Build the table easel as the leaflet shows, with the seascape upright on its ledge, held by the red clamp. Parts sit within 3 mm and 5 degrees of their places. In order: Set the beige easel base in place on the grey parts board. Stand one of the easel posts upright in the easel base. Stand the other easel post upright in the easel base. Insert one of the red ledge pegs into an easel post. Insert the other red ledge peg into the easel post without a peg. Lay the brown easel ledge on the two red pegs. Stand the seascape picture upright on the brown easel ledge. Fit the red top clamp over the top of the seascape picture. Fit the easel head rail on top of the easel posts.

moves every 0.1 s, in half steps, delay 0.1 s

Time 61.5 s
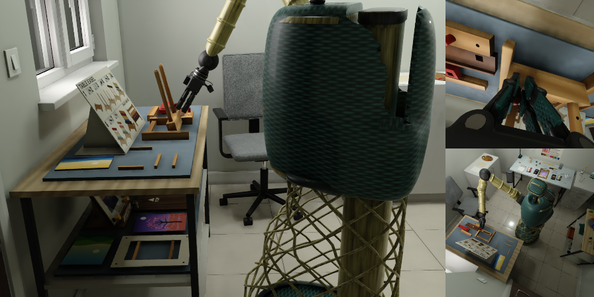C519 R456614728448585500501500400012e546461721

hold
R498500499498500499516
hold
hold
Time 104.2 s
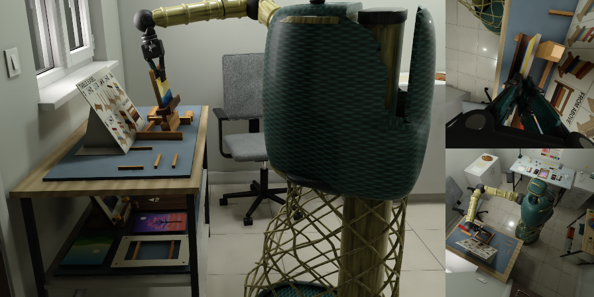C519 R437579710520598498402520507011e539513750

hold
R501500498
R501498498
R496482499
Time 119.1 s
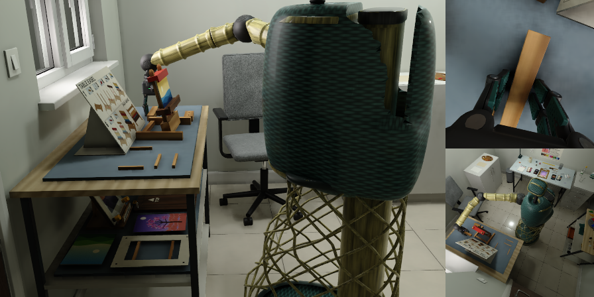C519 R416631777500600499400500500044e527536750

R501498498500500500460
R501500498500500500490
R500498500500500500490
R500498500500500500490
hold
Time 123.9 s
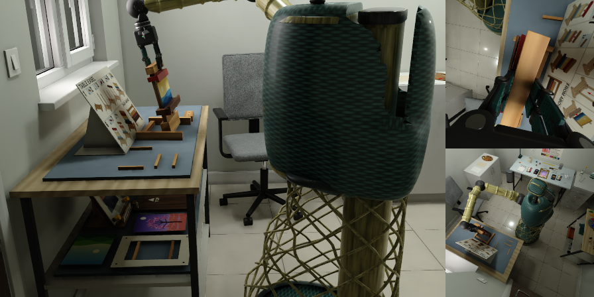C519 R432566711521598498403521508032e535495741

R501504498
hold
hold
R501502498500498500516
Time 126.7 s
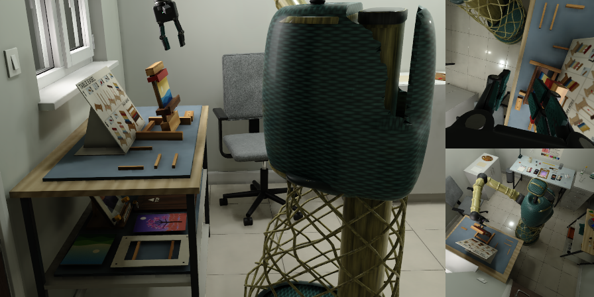C519 R456543688521598498402521507048e552483741

hold
hold
hold
hold
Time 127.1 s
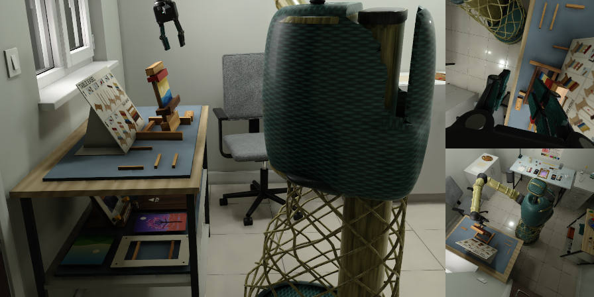C519 R456543688521598498402521507048e552483741

done
